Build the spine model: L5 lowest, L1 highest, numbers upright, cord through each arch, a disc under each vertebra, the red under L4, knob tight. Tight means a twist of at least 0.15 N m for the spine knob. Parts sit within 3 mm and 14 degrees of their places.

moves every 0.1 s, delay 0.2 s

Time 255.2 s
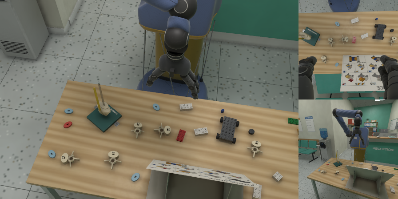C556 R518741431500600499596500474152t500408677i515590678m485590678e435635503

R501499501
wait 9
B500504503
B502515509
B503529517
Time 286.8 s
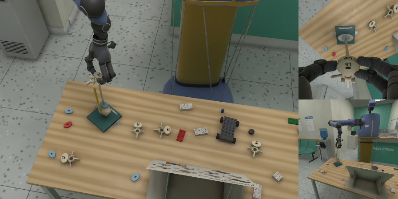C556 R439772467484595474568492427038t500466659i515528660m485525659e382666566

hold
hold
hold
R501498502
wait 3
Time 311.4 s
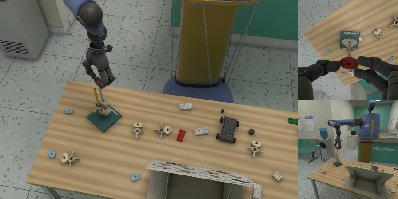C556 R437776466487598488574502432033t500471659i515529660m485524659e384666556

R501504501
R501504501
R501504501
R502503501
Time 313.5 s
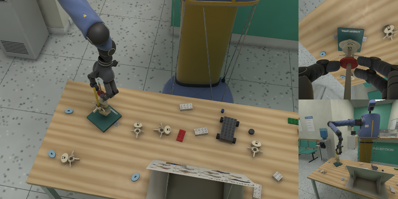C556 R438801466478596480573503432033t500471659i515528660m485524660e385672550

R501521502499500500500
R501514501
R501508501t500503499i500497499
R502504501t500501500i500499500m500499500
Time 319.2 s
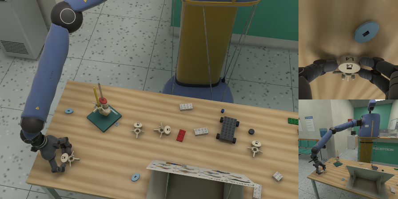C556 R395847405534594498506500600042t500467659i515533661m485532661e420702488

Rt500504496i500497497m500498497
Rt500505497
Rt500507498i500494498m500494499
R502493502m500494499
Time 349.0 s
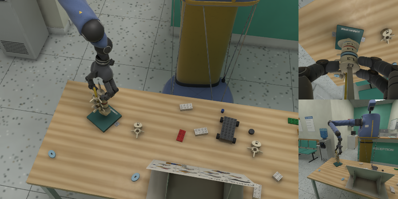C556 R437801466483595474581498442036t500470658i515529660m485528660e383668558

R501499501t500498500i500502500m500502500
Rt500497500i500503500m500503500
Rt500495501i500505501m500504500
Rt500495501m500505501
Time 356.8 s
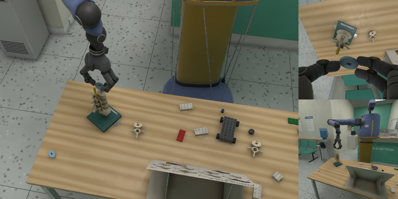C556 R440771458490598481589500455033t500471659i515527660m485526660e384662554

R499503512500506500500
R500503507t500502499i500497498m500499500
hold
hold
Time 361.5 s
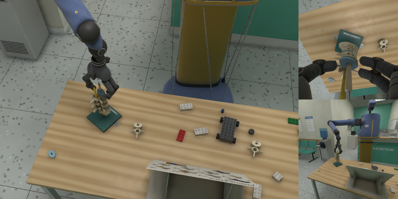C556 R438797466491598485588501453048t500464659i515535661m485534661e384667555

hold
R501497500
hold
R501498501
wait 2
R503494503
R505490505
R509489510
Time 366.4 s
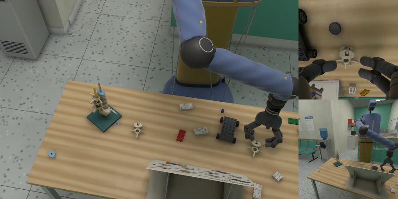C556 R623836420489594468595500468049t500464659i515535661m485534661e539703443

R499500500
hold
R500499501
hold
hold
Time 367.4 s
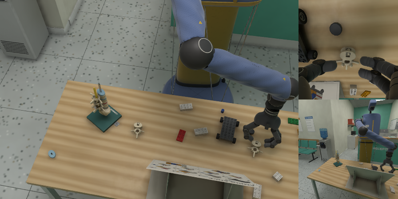C556 R622838420489594468594500467049t500464659i515535661m485534661e538705443

R499514502
R500511501e504505502
R501507501t500502499i500497499m500498499e504502501
R501503500t500511499i500489499m500490499e502503501
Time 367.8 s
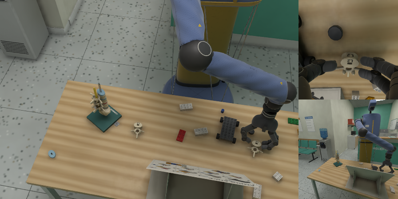C556 R621844421488594468594500466049t500464659i515535661m485534661e538709444

R500502501t500512499i500488499m500489499
Rt500507500i500494500m500494500
Rt500499500i500499500m500500499
Rt500501498i500497498m500498498
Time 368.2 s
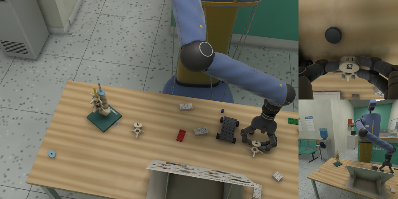C556 R621847421488594468594500466035t500471659i515529660m485528660e539710445

Rt500505497i500495498m500496498
Rt500508496i500493497m500494498
R500495501t500507497
R499490501t500507498
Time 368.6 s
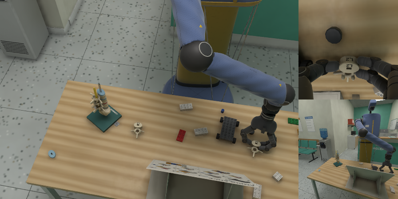C556 R621847421488594468594500466035t500470658i515528660m485527660e539710445

R495480502
R489471503500501501500
R478464506i500492497
R466461509501502500500e465473491
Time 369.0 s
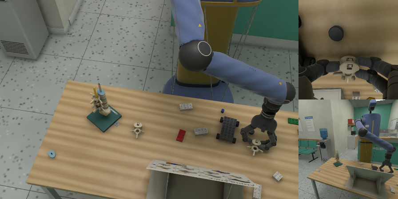C556 R620843421488594468594500466033t500471658i515529660m485526659e537708444

R455462511501503500500e456472492
R449465512500503501500e453475495
R445469513501503501500e449477498
R444471513501503501500e446479501
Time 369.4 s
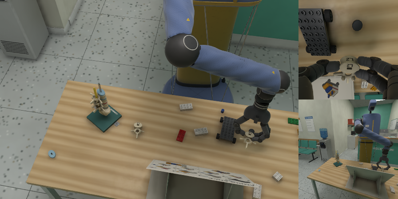C556 R607827424488594468593499464033t500472658i515528660m485526659e522696440

R442474513501504501500e445480504
R442476514501504501500e447480507
R442476514501504501500e444478509
R442477515501504501500e445481513
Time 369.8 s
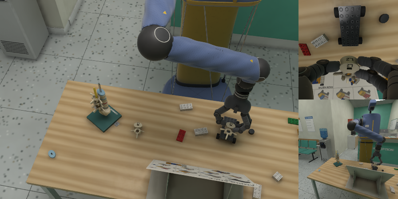C556 R583815429487594469592499460033t500472658i515528660m485526659e499687440

R441478515501504501500e443482517
R441478514501504501500e443480520
R441478514501504501500e442481524
R442478514501504501500e440483528
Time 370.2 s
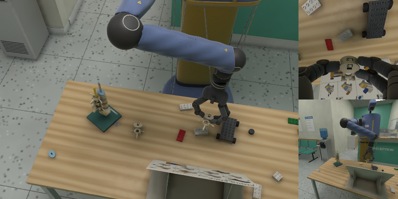C556 R557805435485594470589499455033t500472658i515528660m485526659e475678445

R442478514500503501500e439482532
R441479514500503501500e440481537
R442478514501504501500
R443477513501504501500
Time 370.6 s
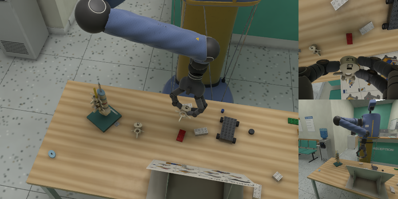C556 R535797440484594471587500451033t500472658i515528660m485526659e450669457

R443477513500504501500
R443477513500504501500e443486558
R443478514500503500500e445487563
R443478514500503501500e448489568
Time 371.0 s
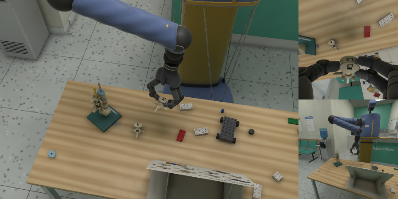C556 R506787446482594472584500446033t500472658i515528660m485526659e425662476

R443481515500504501500e453496570
R444479513500504501500e458497571
R444482515500504501500e463501573
R443483517500505501500e467502576
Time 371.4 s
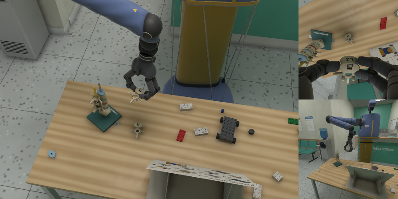C556 R481778452481594472582500442033t500472658i515528660m485526659e403657504

R444486518500505501500
R445489518500505501500
R453495518500505501500
R463498516499504501500
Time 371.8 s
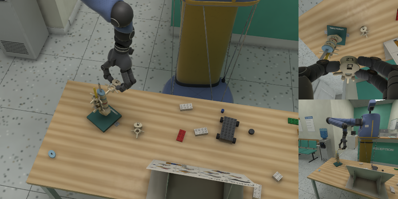C556 R459772458479594474578500438033t500472658i515528660m485526659e388658536

R476501511500503501500
R486503507500502501500t500505499i500491496
R494502503
hold
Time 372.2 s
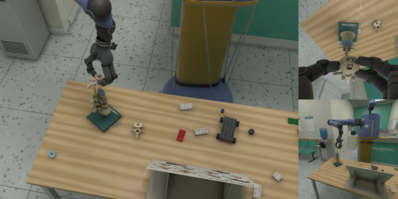C556 R439771465477594475574500433033t500472658i515528660m485526659e383663557

hold
hold
hold
R502498501
R503498501
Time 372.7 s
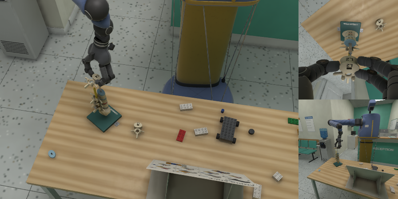C556 R436772466476594475573501432033t500471659i515528660m485526659e383664559

hold
hold
hold
R502499501500501499500
R503500501501501497500
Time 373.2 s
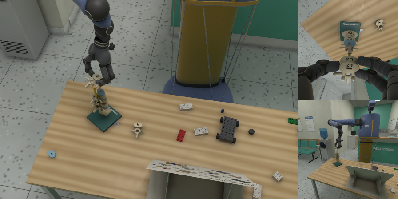C556 R437772466476594475573501432033t500471659i515528660m485526659e383664559

R503502501503501495500
R503503501503501495500
R502503501502501496500
R501504501
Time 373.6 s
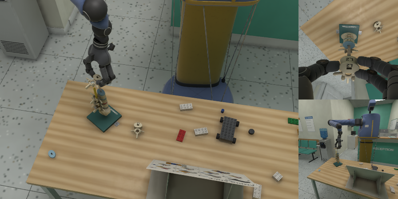C556 R437773466481596478572499431033t500471659i515528660m485526659e383664560

R501504501
R502503501
R502503501
R501504501
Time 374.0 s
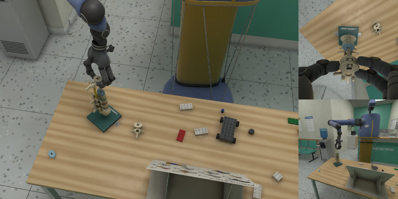C556 R437776466483596479572498431033t500471659i515528660m485526659e383664560

R501504501
R501504501
R502504501
R502504501
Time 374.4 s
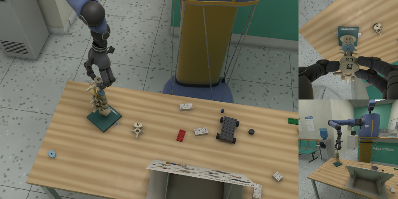C556 R438778466483596479572498431033t500471659i515528660m485526659e383665559

R501503501
R501503501t500506498i500492496m500497500
R501503501
R502502501
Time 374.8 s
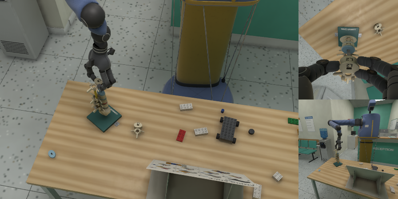C556 R437780466483596479572498431033t500471659i515528660m485526659e383665559

hold
hold
hold
R501501501
R501506501e500500501
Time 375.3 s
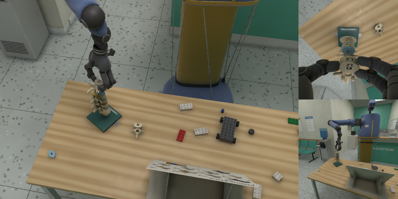C556 R438782466483596479572498431033t500471659i515528660m485526660e383665559

R501511501e500498498
R501515501e500500498
R502516501e500504499
R501516502
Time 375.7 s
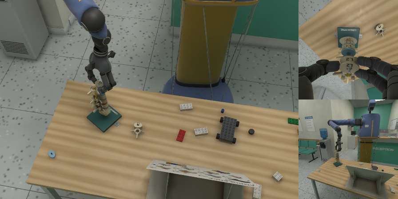C556 R438786466483596479572498431033t500471659i515528660m485526660e383665557

R501512501
R502508501t500505498i500494497
R502504501t500502499i500498499m500499499
Rt500499500i500501500m500501500
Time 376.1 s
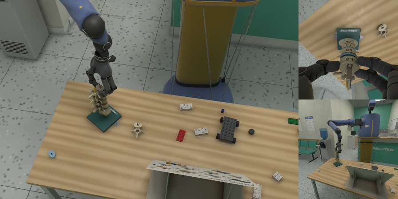C556 R438793466483596480572498431033t500471659i515528660m485526660e384666555

Rt500498500i500502500m500502500
Rt500496500i500504500m500503500
Rt500495501i500505500m500505500
Rt500495501i500505501m500508500
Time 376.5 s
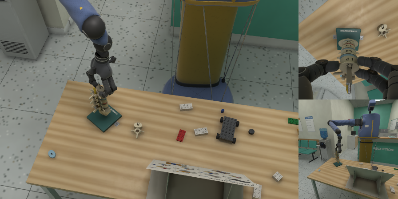C556 R438793466483596479572498431037t500469659i515529660m485527660e384666555

hold
Rm500504500
Rm500501500
Ri500501500
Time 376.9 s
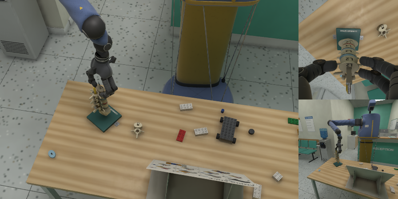C556 R438793466483596479572498431048t500464660i515534661m485535661e384666555

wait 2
R503494502
R505489504500501500500
R512486507500502500500
R519487509501504500500
R528493507502506500500
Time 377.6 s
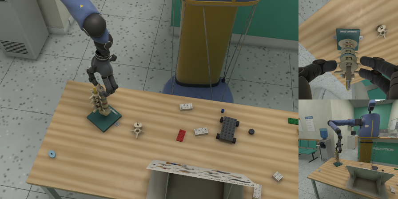C556 R439791467483596479571498430049t500464660i515535661m485535661e384666556

R533499501503507500500
R532498490503506499500e511492452
R527494478502504499500e512491453
R519489465501503500500e514492457
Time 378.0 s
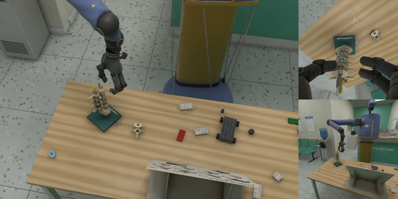C556 R449789469482597482566498425049t500464660i515535661m485535661e386665544

R511487457501502500500e514491462
R499488453e511492473
R489492455e508495482
R476500460e503502493
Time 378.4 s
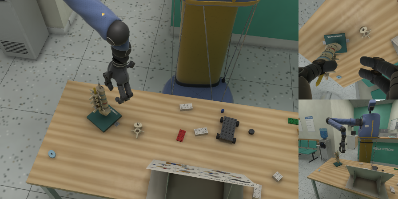C556 R457785452482597486562500422049t500464660i515535661m485535661e392660524

R465507464e499503502
R456515470
R449520475
R446524479
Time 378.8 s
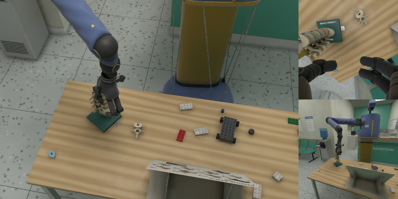C556 R445787435482598487562500422049t500464660i515535661m485535661e395659519

R445526482e496511508
R446528485498499501500e497510506
R446529485e498511503
R447531487e500513499
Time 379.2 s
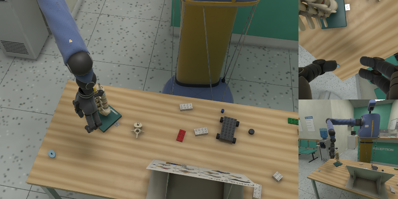C556 R422798426483598487562500422049t500464660i515535661m485535661e393663522

R447532487e503516494
R448534488e505518490
R449535488e507519486
R453536488e510521481
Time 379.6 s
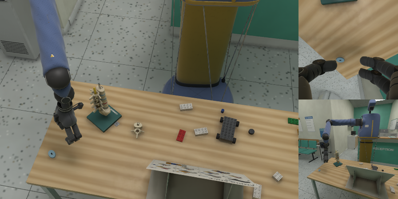C556 R399812419482598486562500422049t500464660i515535661m485535661e394668521

R458537490499500501500
R468533492e511531485
R479530496e510531488
R488521500499501501500e508523491
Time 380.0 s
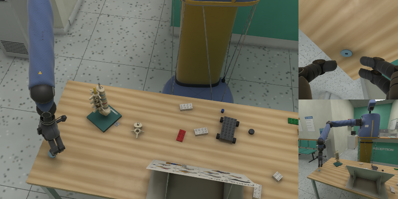C556 R380828414483598487562501422049t500463660i515535661m485535661e398676513

R496513501e506516494
R500505501e504510496
R501501502e503506497
Re503504497
